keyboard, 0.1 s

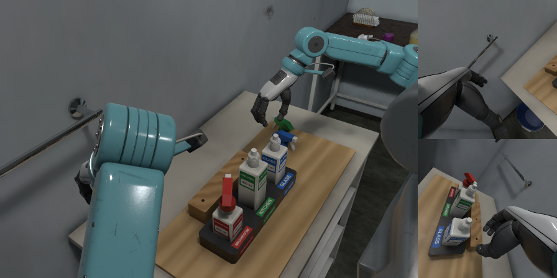R 150 555 788, 0 100 -1, -93 0 -37, 33, tips 15 23 124, 21 71 125, 4 71 125. L -151 406 348, 0 100 0, 76 0 -65, 96, tips 15 12 123, 21 -106 124, 4 -106 125. Base. Camera 764, -2 62 79, 100 4 0

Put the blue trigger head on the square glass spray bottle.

R> d10 f10 w18 q3 x1
